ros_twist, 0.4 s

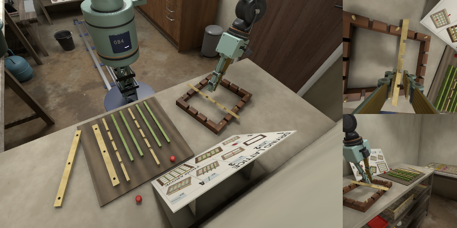R 707 265 100, 11 -36 -93, 26 -89 37, 20. Camera 1128 -228 680, -51 32 -80, 49 87 3

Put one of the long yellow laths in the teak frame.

twist: {linear: {x: 0.009, y: -0.034, z: 0.018}, angular: {x: 0.61, y: 0.19, z: 0.00}}
gripper: {position: 0.020}
